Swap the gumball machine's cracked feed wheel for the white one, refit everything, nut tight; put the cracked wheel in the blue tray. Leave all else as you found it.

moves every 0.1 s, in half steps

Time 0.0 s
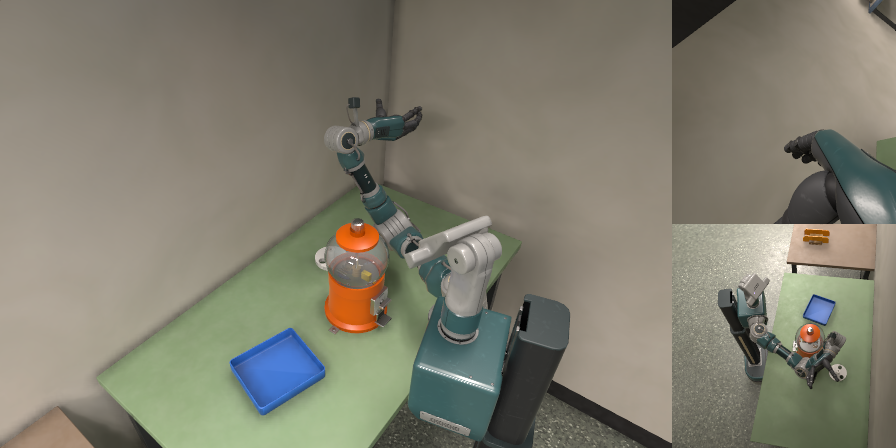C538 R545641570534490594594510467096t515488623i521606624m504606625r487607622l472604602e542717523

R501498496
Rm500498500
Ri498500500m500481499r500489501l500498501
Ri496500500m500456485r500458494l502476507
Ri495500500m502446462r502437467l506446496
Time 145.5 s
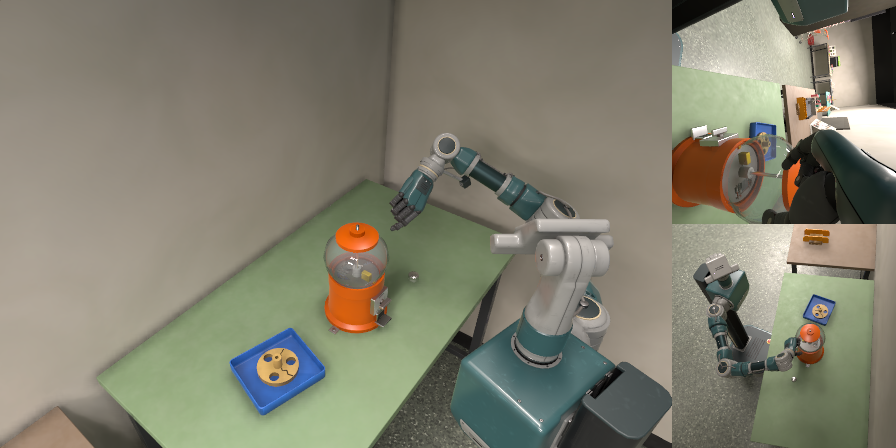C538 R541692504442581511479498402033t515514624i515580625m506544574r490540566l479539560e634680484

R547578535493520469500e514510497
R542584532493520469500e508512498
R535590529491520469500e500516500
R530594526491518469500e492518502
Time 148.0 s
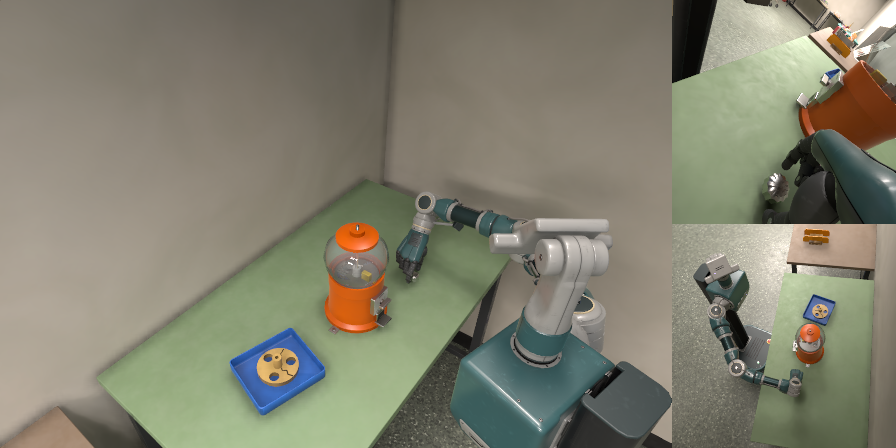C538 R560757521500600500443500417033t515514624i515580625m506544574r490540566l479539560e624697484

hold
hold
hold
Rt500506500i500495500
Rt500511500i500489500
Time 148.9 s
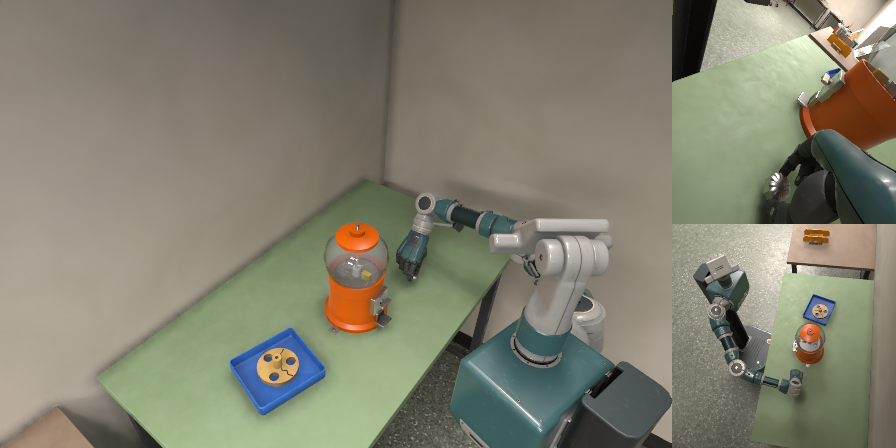C538 R560757521500600500443500418016t515525624i515568625m506544574r490540566l478539559e624697484

Rt502517495i503483495l501500497
Rt501518495i502483495m500500497r500500497
R499498496t501519495i502482495m500500497r500500497l501500497
Rm500500497r500500497
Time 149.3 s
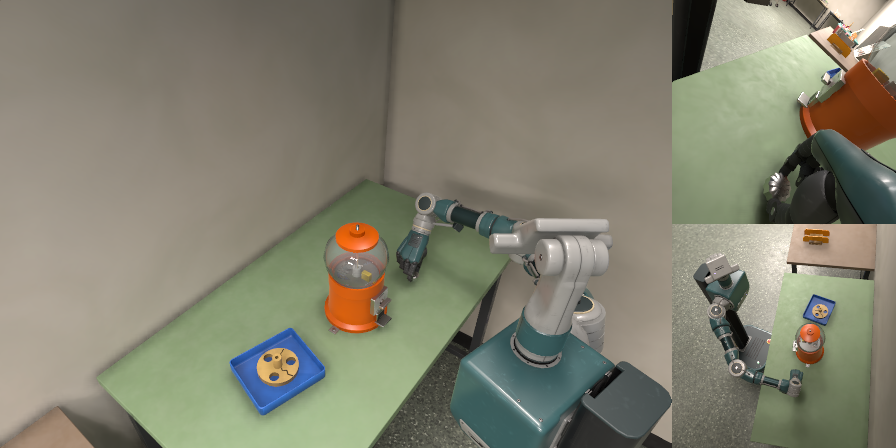C538 R560758521500600500443500418015t515526624i516567625m506544570r490540562l479539556e624697484

Rt502519495m500500497r500500497l501501498
Rm500500497r500500497l500500498
hold
R499494496i502481494m500500497r500501497l500501498
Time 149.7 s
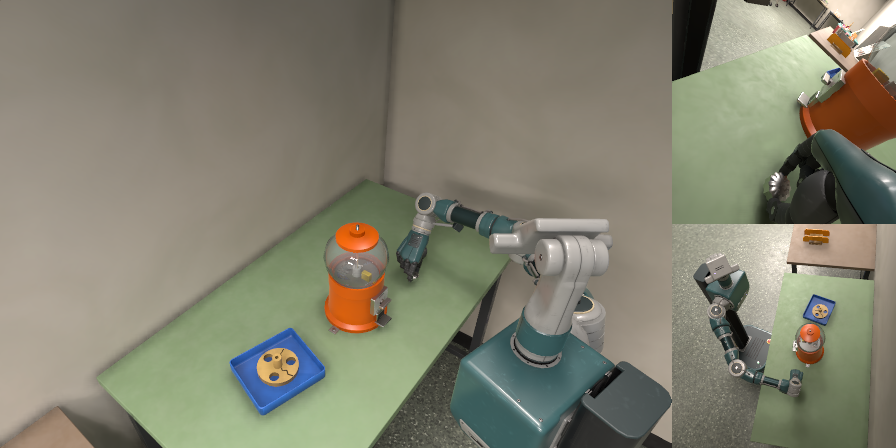C538 R560758521500600500443500418014t515526624i516567625m506544566r490540559l479539553e624697484

R499486496e498486502
R499470496e499482504
R499454494m500501498r500501499l500501499
R495436487
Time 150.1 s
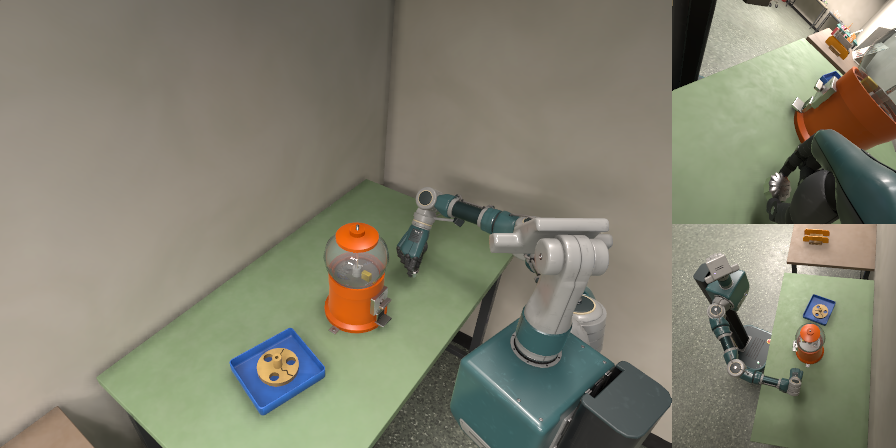C538 R559751520500600500443500418015t515526624i515567625m506544563r490541557l479541551e625694484

R494418481500498498500
R490402472r499501499l500501499
R484396465500496500500e511460502
R481392459500496500500e505458503
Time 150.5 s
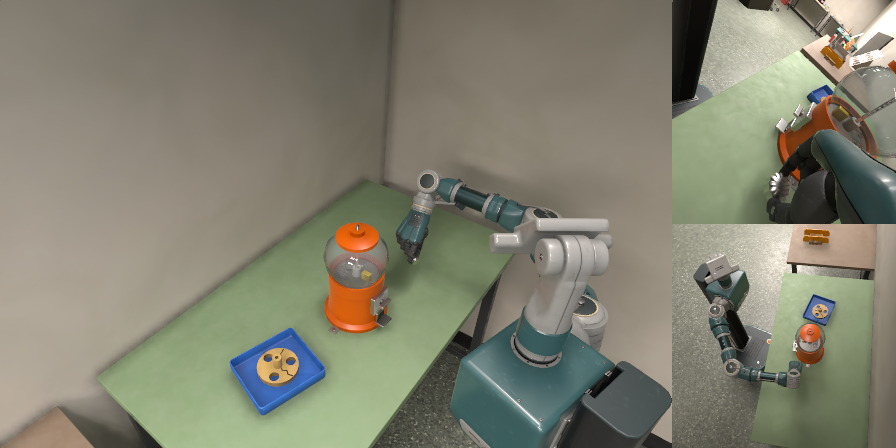C538 R557732515500600500445500416015t515526624i515567625m506545563r490542556l478542551e628688485

R480390457500496500500e502458502
R480390457500496500500e497460503
R482390457500496500500e492462502
R480388457500496498500e487458499
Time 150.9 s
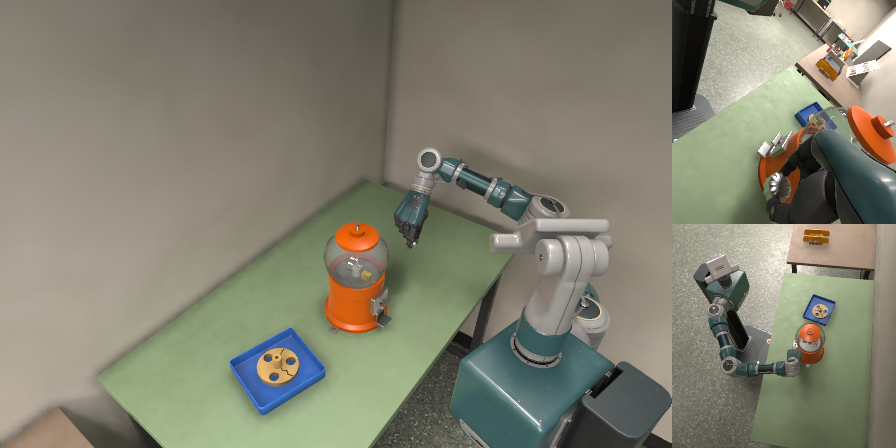C538 R553709507500600500447500415015t515526624i515567625m506545563r490542556l478542551e628679485

R480390455500496498500e482454500
R480390455
R480390457500496500500
R476396458500496500500
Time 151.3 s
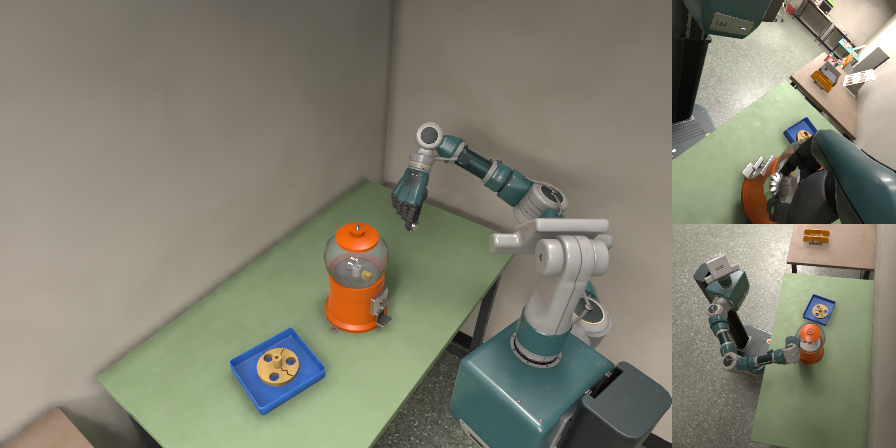C538 R549687498500600500450500413015t515526624i515567625m506545563r490542556l478542550e624670485

R471404461500496500500
R456422469500496500500e446456496
R436446477500496500500e431460493
R415470486500496500500
